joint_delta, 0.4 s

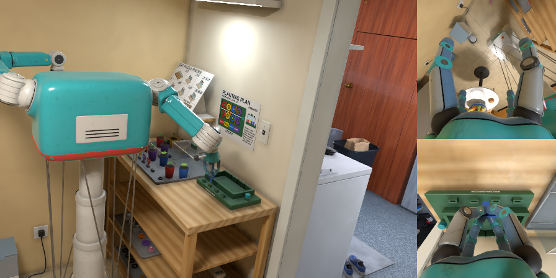R joints -67 24 40 124 51 -76 12, -55 -572 115, -1 -11 -99, 72 -69 7, 3, tips 0 -8 123, 8 0 124, 0 8 123, -8 0 123. L joints 92 34 -71 97 -83 92 -8, 414 51 365, 0 0 -100, 0 -100 0, 126, tips 0 73 123, 73 0 123, 0 -73 123, -73 0 123. Torso joints 666. Base. Camera -1435 419 872, 78 -54 -32, -53 -84 12

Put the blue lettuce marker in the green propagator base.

R525457536429494510398497t500510494i482500489m500484490r517500490 L499500500501499499500500 B500500500
